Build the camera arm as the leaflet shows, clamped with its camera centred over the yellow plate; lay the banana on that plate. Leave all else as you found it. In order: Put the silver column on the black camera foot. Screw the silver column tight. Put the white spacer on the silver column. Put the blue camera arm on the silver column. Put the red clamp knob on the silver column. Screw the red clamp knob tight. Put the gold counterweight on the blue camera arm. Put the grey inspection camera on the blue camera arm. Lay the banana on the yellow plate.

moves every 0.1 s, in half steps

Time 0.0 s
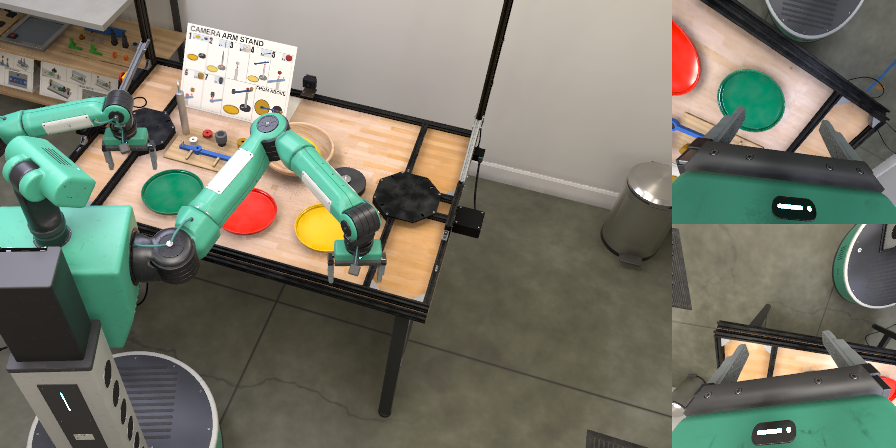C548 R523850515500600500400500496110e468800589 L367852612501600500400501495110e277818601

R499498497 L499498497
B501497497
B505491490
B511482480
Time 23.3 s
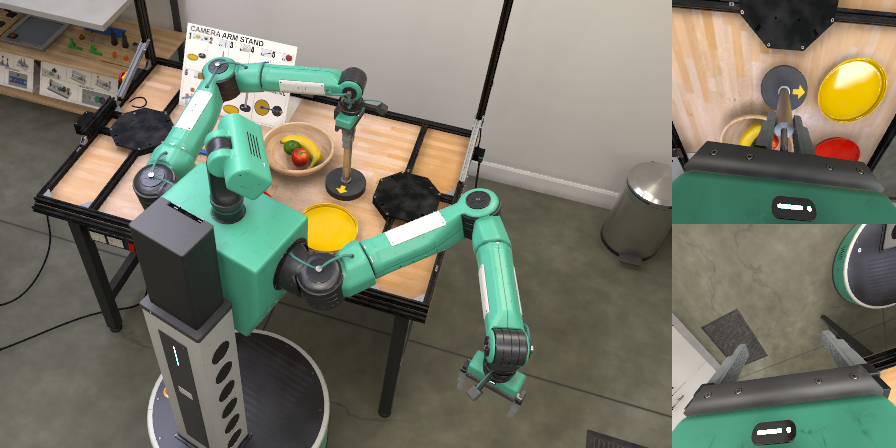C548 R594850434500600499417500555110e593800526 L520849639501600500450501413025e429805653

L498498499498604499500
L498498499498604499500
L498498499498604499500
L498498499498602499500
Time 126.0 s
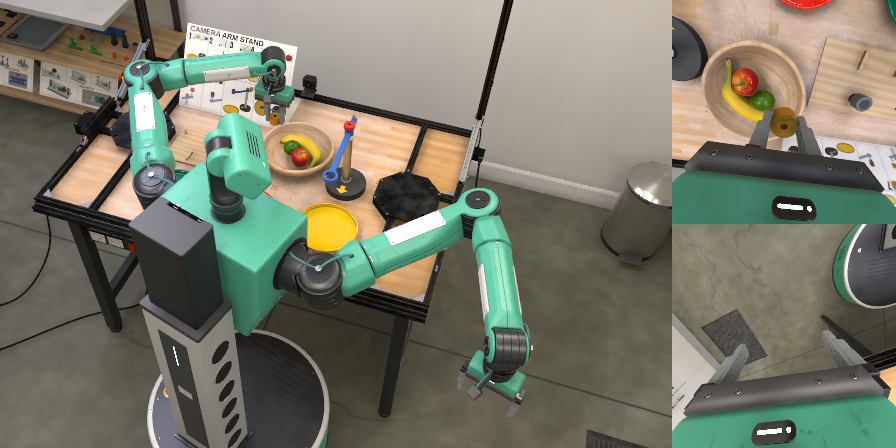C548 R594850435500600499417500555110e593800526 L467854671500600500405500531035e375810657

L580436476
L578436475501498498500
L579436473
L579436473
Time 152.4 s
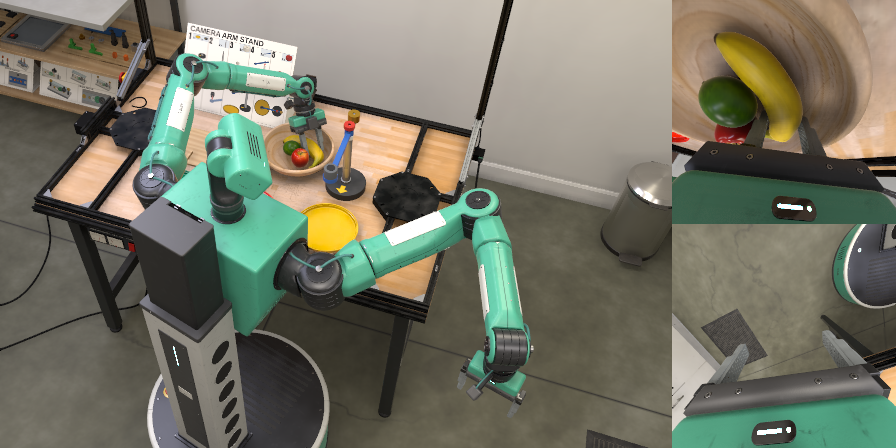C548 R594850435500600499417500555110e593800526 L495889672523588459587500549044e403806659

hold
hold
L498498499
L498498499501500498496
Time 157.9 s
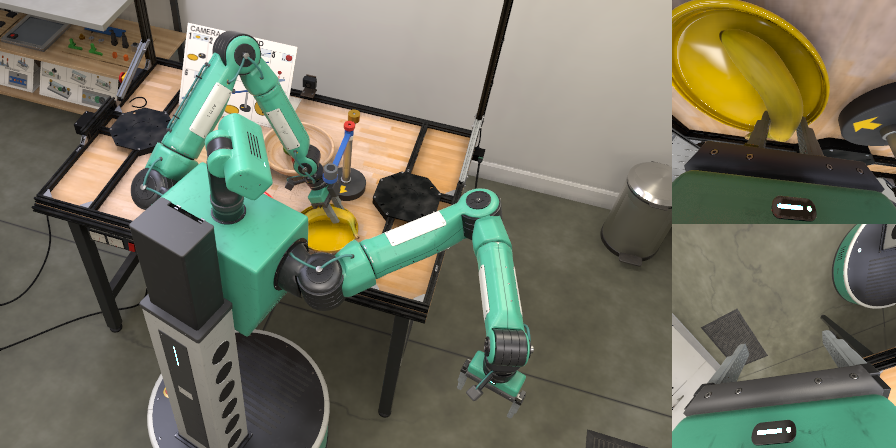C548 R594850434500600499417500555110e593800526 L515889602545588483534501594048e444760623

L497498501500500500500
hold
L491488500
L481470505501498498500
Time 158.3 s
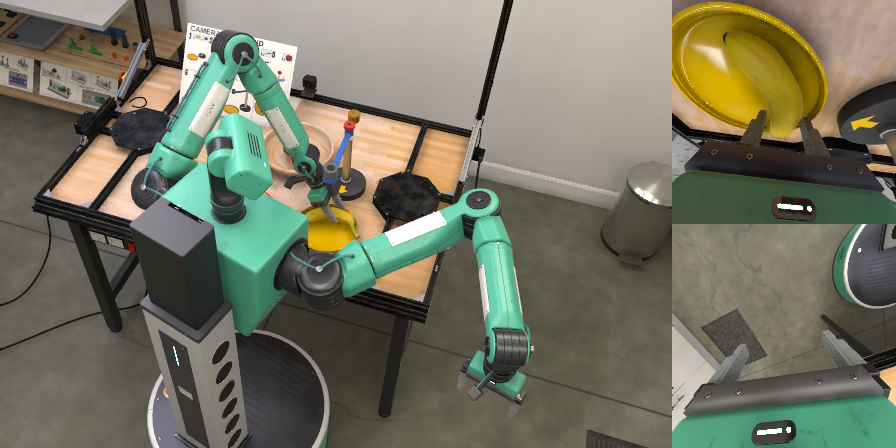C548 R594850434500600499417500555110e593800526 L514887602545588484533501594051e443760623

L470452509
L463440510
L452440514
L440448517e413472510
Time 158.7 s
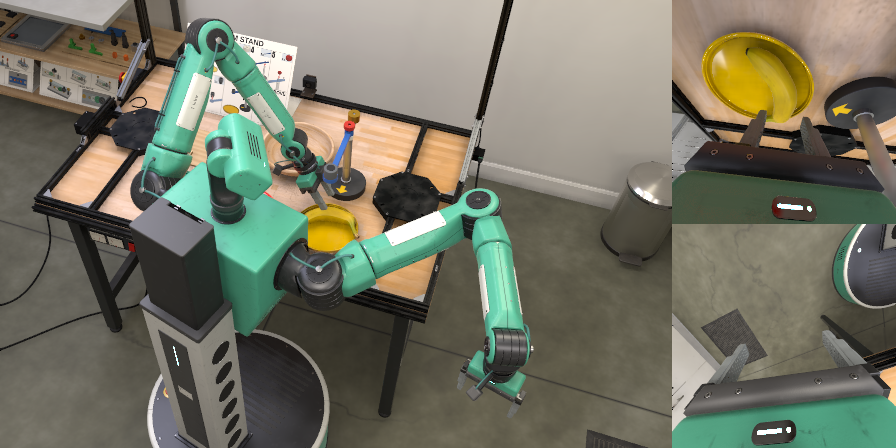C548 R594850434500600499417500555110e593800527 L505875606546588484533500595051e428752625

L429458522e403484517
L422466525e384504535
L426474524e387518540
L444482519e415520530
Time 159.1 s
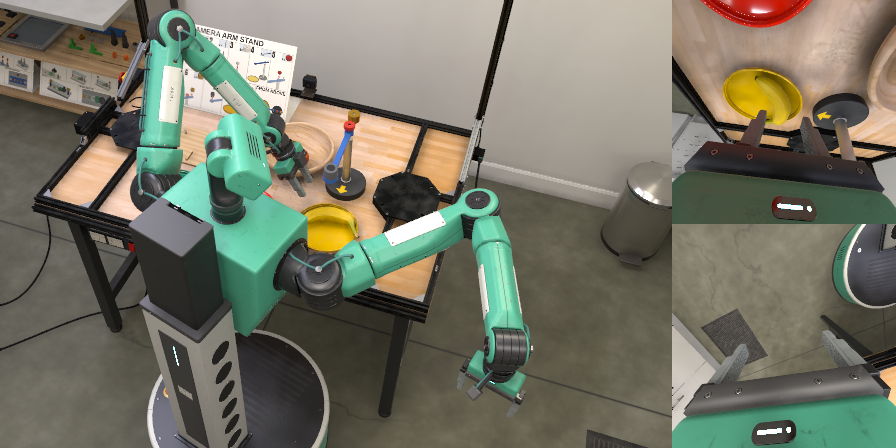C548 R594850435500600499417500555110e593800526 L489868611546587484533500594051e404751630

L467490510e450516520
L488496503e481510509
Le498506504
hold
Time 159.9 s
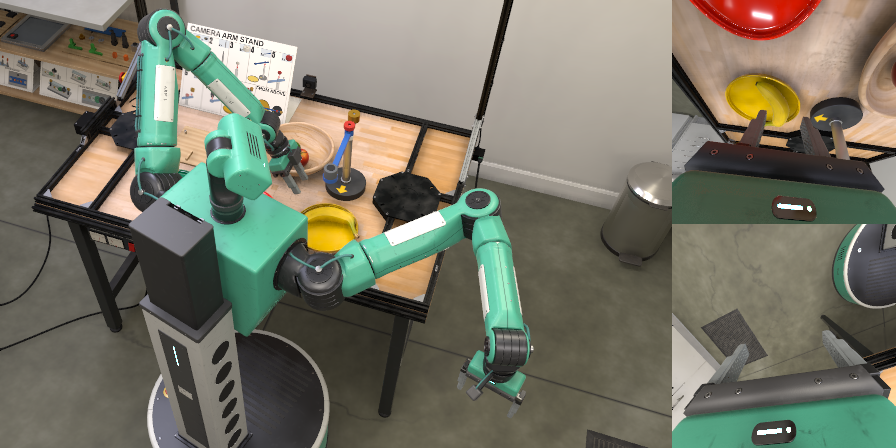C548 R594850434500600499417500555110e593800526 L487867612545588484533500594051e397753632

hold
hold
hold
hold
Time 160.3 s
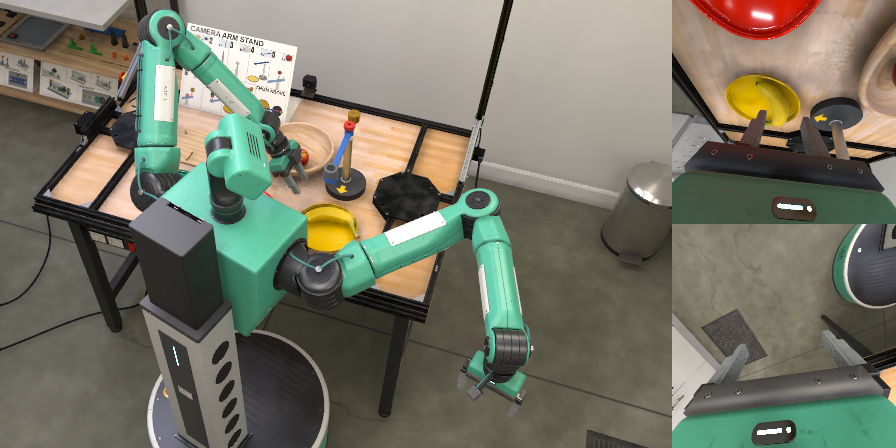C548 R594850434500600499417500555110e593800526 L487867612545588484533500594051e397753632

done
